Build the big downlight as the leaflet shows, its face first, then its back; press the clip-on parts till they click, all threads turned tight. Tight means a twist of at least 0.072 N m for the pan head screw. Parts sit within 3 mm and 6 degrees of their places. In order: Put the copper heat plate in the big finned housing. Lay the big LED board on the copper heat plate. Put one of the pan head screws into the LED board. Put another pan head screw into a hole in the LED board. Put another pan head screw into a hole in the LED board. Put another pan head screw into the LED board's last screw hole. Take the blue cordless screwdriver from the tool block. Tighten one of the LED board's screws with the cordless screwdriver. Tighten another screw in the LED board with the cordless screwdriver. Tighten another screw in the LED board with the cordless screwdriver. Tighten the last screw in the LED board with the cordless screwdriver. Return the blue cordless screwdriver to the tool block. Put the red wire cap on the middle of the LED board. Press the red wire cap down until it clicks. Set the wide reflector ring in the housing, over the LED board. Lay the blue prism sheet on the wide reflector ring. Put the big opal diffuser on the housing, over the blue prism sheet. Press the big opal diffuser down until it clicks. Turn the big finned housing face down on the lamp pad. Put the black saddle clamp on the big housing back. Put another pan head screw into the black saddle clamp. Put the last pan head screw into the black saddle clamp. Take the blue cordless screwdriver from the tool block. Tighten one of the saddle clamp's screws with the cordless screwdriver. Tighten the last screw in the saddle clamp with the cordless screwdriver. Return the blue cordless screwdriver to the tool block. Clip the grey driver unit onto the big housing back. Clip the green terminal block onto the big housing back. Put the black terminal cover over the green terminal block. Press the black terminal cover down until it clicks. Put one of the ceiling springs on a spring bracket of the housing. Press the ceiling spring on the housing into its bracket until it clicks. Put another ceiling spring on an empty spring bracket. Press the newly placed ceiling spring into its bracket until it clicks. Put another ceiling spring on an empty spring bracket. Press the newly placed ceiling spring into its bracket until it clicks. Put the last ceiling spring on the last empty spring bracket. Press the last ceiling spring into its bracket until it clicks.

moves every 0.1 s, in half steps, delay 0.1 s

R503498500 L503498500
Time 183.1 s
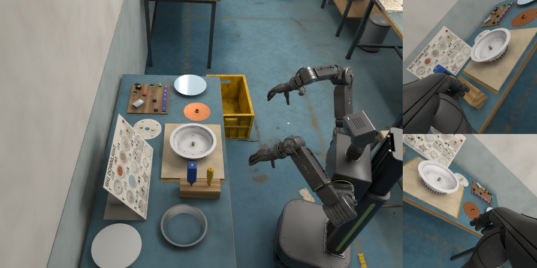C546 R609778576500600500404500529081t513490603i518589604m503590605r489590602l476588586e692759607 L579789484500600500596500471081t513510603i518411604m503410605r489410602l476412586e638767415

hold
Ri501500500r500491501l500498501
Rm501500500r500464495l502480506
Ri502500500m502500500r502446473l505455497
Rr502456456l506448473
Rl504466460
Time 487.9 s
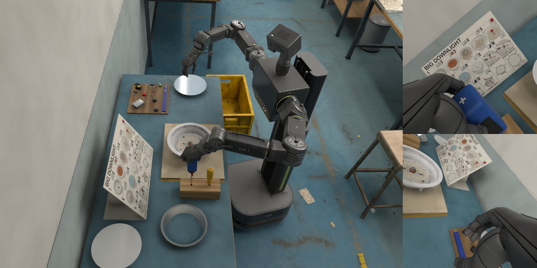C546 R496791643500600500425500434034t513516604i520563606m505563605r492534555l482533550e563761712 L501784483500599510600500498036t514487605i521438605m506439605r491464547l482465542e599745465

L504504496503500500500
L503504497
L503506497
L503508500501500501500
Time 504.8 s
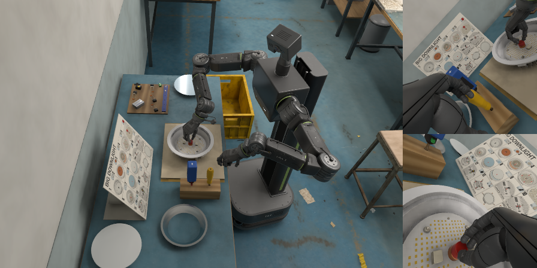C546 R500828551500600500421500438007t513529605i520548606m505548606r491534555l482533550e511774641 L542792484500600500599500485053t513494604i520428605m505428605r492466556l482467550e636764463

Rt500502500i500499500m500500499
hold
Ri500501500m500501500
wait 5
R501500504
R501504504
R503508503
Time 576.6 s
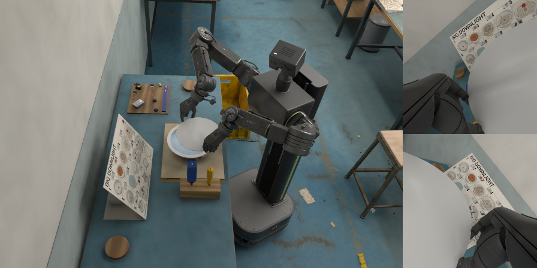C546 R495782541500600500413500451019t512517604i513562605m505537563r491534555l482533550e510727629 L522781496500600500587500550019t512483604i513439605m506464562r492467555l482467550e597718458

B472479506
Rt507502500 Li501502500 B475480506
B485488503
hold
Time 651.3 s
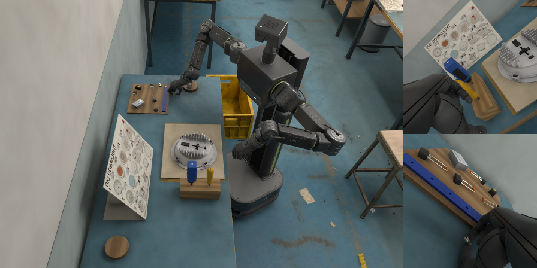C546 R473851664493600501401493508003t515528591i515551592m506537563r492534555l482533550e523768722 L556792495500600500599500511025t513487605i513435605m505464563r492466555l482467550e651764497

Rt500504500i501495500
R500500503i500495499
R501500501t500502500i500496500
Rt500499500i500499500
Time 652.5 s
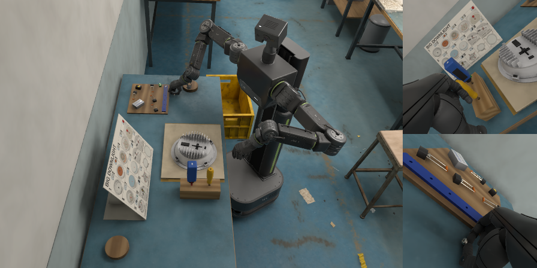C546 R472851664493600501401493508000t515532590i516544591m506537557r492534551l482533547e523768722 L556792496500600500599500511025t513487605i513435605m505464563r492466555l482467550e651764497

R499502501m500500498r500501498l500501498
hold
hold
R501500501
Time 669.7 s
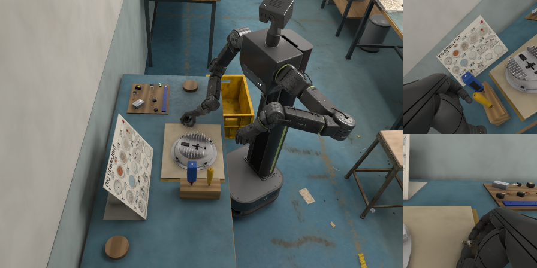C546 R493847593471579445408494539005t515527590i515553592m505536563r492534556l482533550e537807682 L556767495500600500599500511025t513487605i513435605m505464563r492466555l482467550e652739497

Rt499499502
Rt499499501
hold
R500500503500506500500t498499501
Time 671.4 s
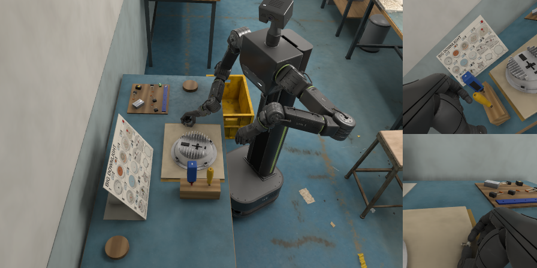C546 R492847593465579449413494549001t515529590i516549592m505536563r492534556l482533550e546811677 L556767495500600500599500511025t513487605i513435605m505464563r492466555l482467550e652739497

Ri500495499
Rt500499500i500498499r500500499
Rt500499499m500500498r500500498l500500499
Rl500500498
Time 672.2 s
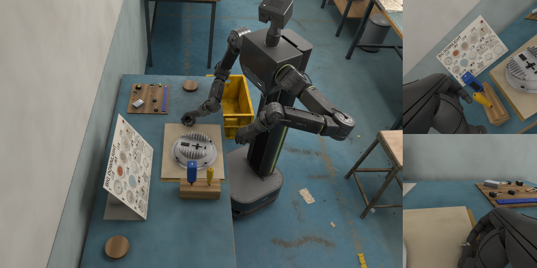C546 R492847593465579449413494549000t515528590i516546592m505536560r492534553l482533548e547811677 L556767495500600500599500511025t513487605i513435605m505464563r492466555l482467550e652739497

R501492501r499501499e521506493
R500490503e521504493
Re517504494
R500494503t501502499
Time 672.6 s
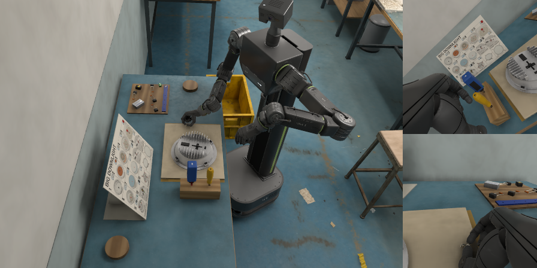C546 R492846593465579449413494549000t514529590i516546592m505536559r491534552l482534547e551812676 L556767495500600500599500511025t513487605i513435605m505464563r492466555l482467550e652739497

hold
hold
hold
hold
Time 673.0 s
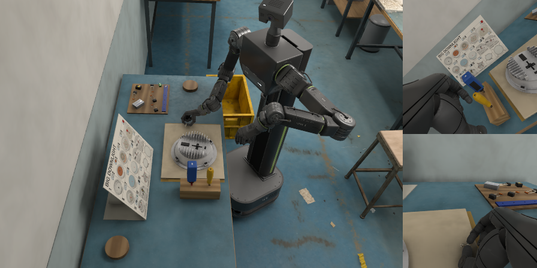C546 R492846593465579449413494549000t515529590i516546592m505536559r491534552l482534547e551812676 L556767495500600500599500511025t513487605i513435605m505464563r492466555l482467550e652739497

hold
R499500504
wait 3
R500498503501498501500
R501496501503492500500e507500501
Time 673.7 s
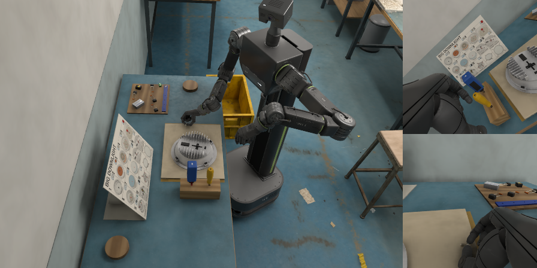C546 R492846593465579449413494549000t515529590i516546592m505536559r491534552l482534547e551812676 L556767495500600500599500511025t513487605i513435605m505464563r492466555l482467550e652739497

R500496503506486497500e510500504
R499494501510478496500
R499494501513470496500
R499492501516464496500
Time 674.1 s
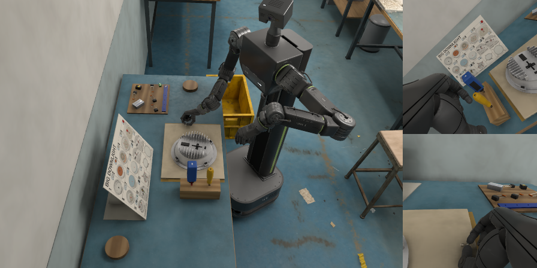C546 R492845593471581450409493541000t515529590i516546592m505536559r491534552l482534547e551811678 L556767495500600500599500511025t513487605i513435605m505464563r492466555l482467550e652739497

R499492501517460494500
R499492501517460494500
R499492501517460494500
R499492501517460497500
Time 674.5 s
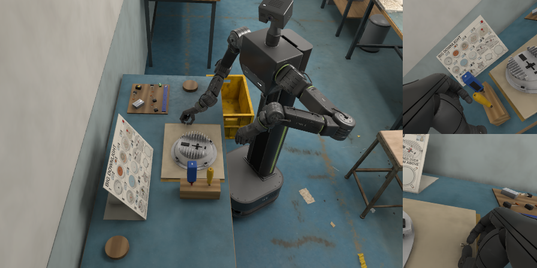C546 R492844593484587453402493519000t515529590i516546592m505536559r491534552l482534547e543808683 L556767495500600500599500511025t513487605i513435605m505464563r492466555l482467550e652739497

R499492501518458499500
R499492501517458500500
R499494501517458500500
R499496501516460501500e448466518
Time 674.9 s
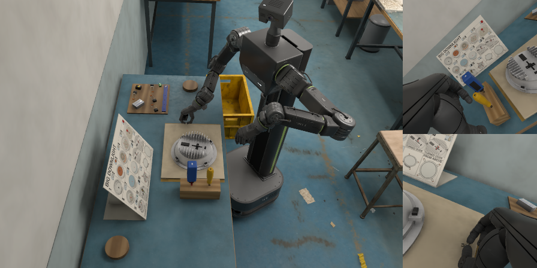C546 R492843593496592460400493494000t515529590i516546592m505536559r491534552l482534547e535804687 L556767495500600500599500511025t513487605i513435605m505464563r492466555l482467550e652739497

R499496501514460503500
R499498501516460504500
R500496500516458504500
R500494500516458504500
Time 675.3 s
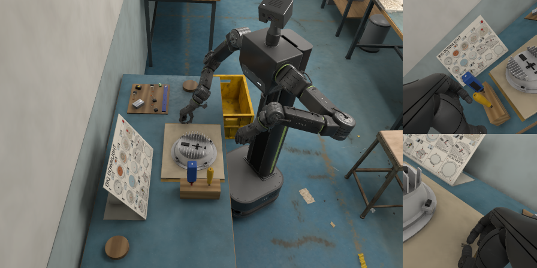C546 R492843593502595469405492470000t515529590i516546592m505536559r491534552l482534547e527798689 L556767495500600500599500511025t513487605i513435605m505464563r492466555l482467550e652739497

R500488500514458506500
R500484500513460507500
R501480499513460507500
R501476499511460508500
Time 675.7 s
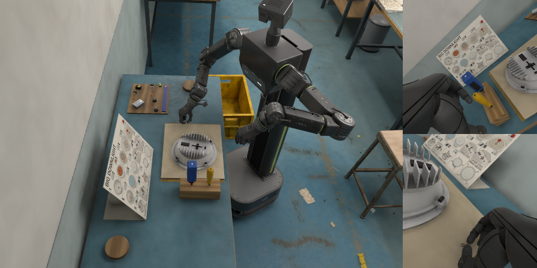C546 R492841593505597478415493448000t515529590i516546592m505536559r491534552l482534547e520793690 L556767495500600500599500511025t513487605i513435605m505464563r492466555l482467550e652739497

R501474496511460508500
R503472494511458508500
R504468493510458510500
R506466489510458510500
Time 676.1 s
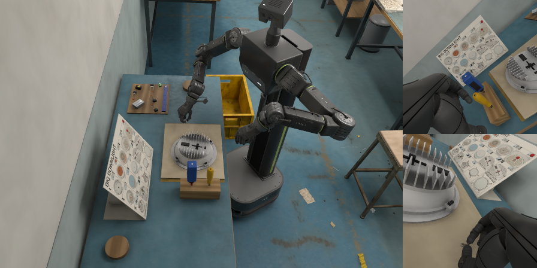C546 R492837592504599486430493429000t515529590i516546592m505536559r491534552l482534547e514788690 L556767495500600500599500511025t513487605i513435605m505464563r492466555l482467550e652739497

R507466484507460510500
R510464482507460510500
R511464477506460511500
R511464475506458511500
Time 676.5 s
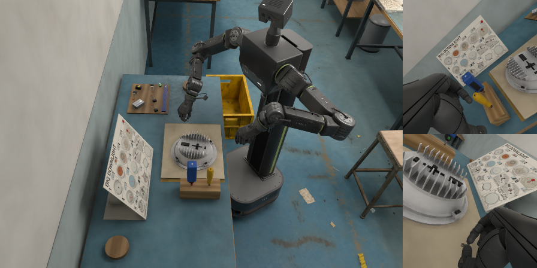C546 R493832590500600492450493414000t515529590i516546592m505536559r491534552l482534547e509784688 L556767495500600500599500511025t513487605i513435605m505464563r492466555l482467550e652739497

R513466470506458511500
R513466467503458511500
R514468463503460511500
R515470462503460511500e469482463
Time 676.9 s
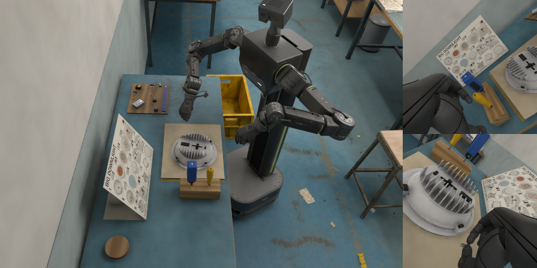C546 R495826584495600494473493404000t515529590i516546592m505536559r491534552l482534547e504781684 L556767495500600500599500511025t513487605i513435605m505464563r492466555l482467550e652739497

R517472458503460511500
R520474455500458511500
R520476452500458511500
R521478450499458510500
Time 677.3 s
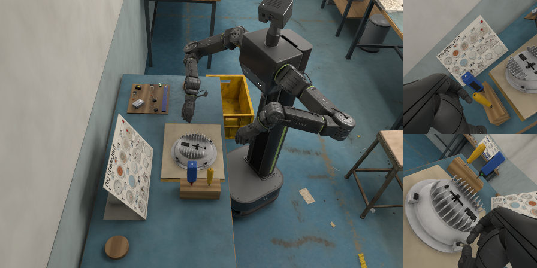C546 R498822577490599494497493400000t515529590i516546592m505536559r491534552l482534547e499779676 L556767495500600500599500511025t513487605i513435605m505464563r492466555l482467550e652739497

R521482450499460510500
R521486450499460510500
R521490450496460510500
R520494449496458510500
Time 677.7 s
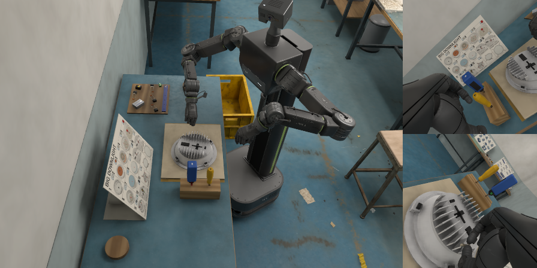C546 R501819568486598490521494402000t515529590i516546592m505536559r491534552l482534547e496777667 L556767495500600500599500511025t513487605i513435605m505464563r492466555l482467550e652739497

R520498452496458510500
R518500453496458507500
R518504456496460507500
R517506460494460508500
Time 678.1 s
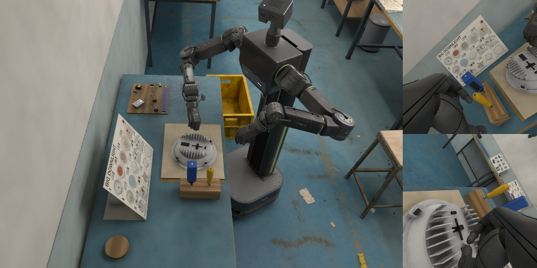C546 R504819559484597485544493411000t515529590i516546592m505536559r491534552l482534547e495776659 L556767495500600500599500511025t513487605i513435605m505464563r492466555l482467550e652739497

R515510465494460508500
R514512469494458506500
R513514470494458506500
R511516475494458506500
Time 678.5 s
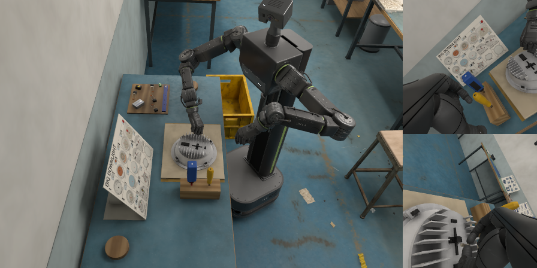C546 R507821552484596478565493424000t515529590i516546592m505536559r491534552l482534547e495776651 L556767495500600500599500511025t513487605i513435605m505464563r492466555l482467550e652739497

R510518479493460504500
R508518483494460503500
R507520487494460503500
R506520489494458503500
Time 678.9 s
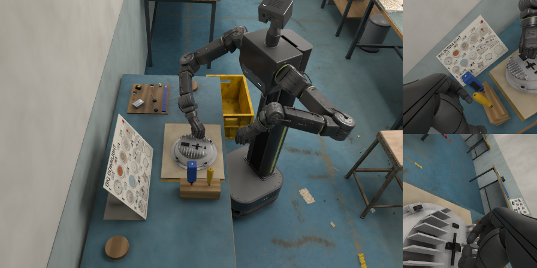C546 R508824548488595472581493442000t515529590i516546592m505536559r491534552l482534547e496778645 L556767495500600500599500511025t513487605i513435605m505464563r492466555l482467550e652739497

R506520492494458503500
R504518496497460503500
R504518499497460503500e508496460
R503516500497462503500e504490459
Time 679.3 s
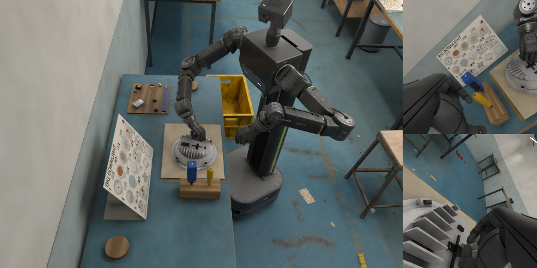C546 R509827546494594467593493463000t515529590i516546592m505536559r491534552l482534547e498779639 L556767495500600500599500511025t513487605i513435605m505464563r492466555l482467550e652739497

R500514500499466501500e504488462
R500510500499472501500
R500508503500480500500
R501504504500486500500
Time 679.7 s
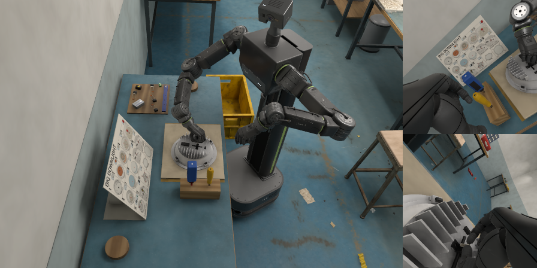C546 R509830545500594465598493482000t515529590i516546592m505536559r491534552l482534547e499777633 L556767495500600500599500511025t513487605i513435605m505464563r492466555l482467550e652739497

hold
hold
hold
hold
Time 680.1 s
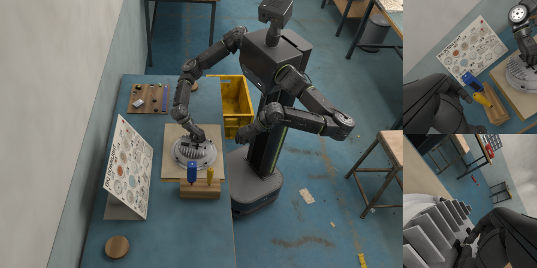C546 R509831546502594466599493487000t515529590i516546592m505536559r491534552l482534547e499777632 L556767495500600500599500511025t513487605i513435605m505464563r492466555l482467550e652739497

R501500501496500501500
R501500501492500500500
R501502504486500503500
R501502507480500503500
R501502507477502506500
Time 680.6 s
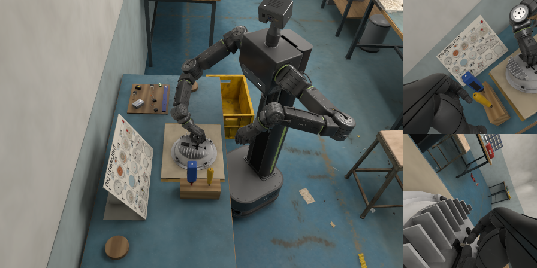C546 R509831546501591459599494487000t515529590i516546592m505536559r491534552l482534547e499779635 L556767495500600500599500511025t513487605i513435605m505464563r492466555l482467550e652739497

R504500507476502504500
R503502506476502504500
R503502506479500504500
R503502506483500503500
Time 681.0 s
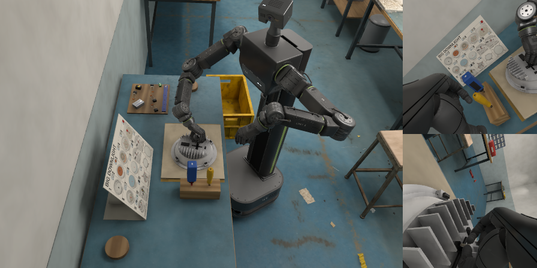C546 R510831546498585448599494487000t515529590i516546592m505536559r491534552l482534547e500782641 L556767495500600500599500511025t513487605i513435605m505464563r492466555l482467550e652739497

R501500504487500501500
hold
R500500503496500501500
hold
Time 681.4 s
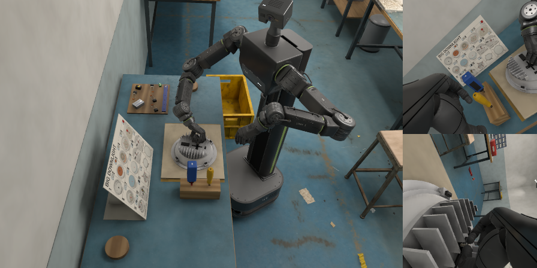C546 R510831546497582443599495487000t515529590i516546592m505536559r491534552l482534547e500783643 L556767495500600500599500511025t513487605i513435605m505464563r492466555l482467550e652739497

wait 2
R501500504
hold
R503502503
R503502503497500500500
hold
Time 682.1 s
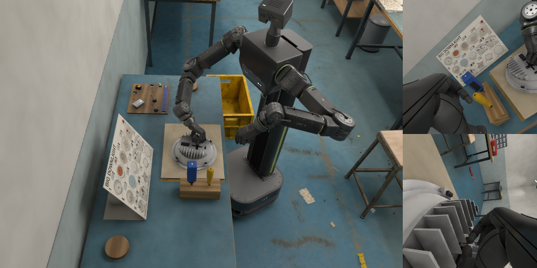C546 R510832546497582442599495487000t515529590i516546592m505536559r491534552l482534547e501784643 L556767495500600500599500511025t513487605i513435605m505464563r492466555l482467550e652739497

R500502503497502500500
R500502503497500500500
hold
hold
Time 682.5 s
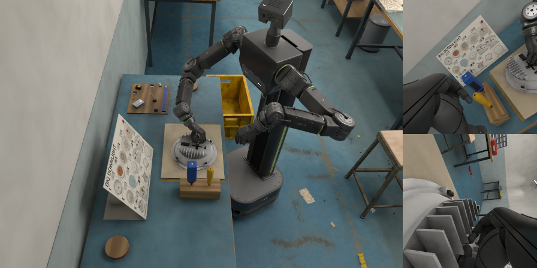C546 R510832546497581441599495487000t515529590i516546592m505536559r491534552l482534547e501784644 L556767495500600500599500511025t513487605i513435605m505464563r492466555l482467550e652739497

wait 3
R501500504
R501502504
hold
hold
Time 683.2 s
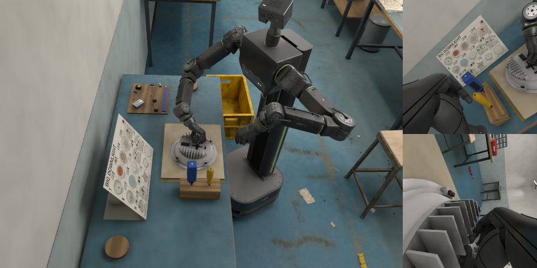C546 R510833546497581441599495487000t515529590i516546591m505536559r491534552l482534547e501784644 L556767495500600500599500511025t513487605i513435605m505464563r492466555l482467550e652739497

Ri500499500
Rt500501500
Rt500499500i500501500
Rt500498500i500502500
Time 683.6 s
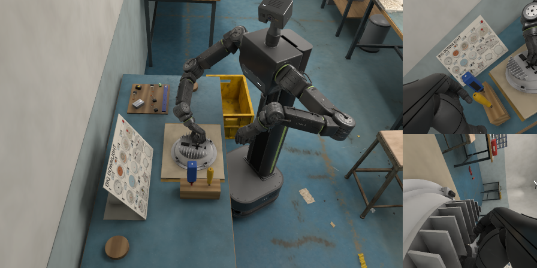C546 R510833546497581441599495487000t515528590i516546592m505536559r491534552l482534547e501784644 L556767495500600500599500511025t513487605i513435605m505464563r492466555l482467550e652739497

Rt500498500i500503500
Rt500497500i500503500
Rt500497500i499504500
Rt500498500i499504500m500500501r500500501l500500501
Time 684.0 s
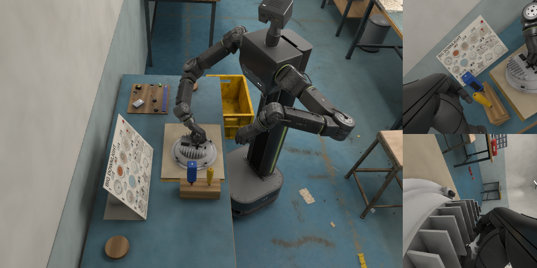C546 R510833546497581441599495487005t515525590i516550592m505536559r491534552l482534547e501784644 L556767495500600500599500511025t513487605i513435605m505464563r492466555l482467550e652739497

Rt499501500m500500502r500500502
hold
Rm500500502l500500501
R500496503r500500501
R500494503
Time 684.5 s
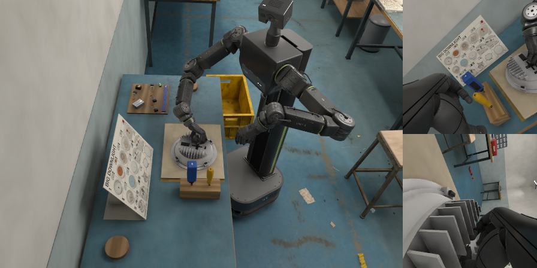C546 R510833546497581441599495487006t514526590i515553592m505536562r491534554l481534549e501784644 L556767495500600500599500511025t513487605i513435605m505464563r492466555l482467550e652739497

R500490503
R501486501r500499501
R501484501510500499500
R500482500520500497500
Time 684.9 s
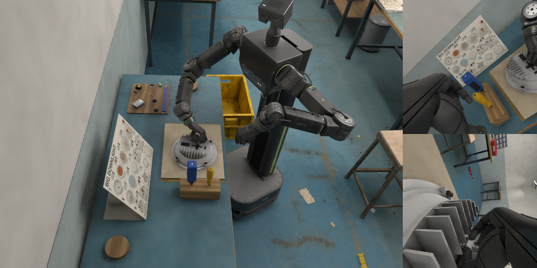C546 R510831546497581442599495487006t514526590i515553592m505536562r491534555l481534549e500784644 L556767495500600500599500511025t513487605i513435605m505464563r492466555l482467550e652739497

R500482500530500496500
R500482500535498496500e487460451
R500484500538498496500
R500488500535498496500
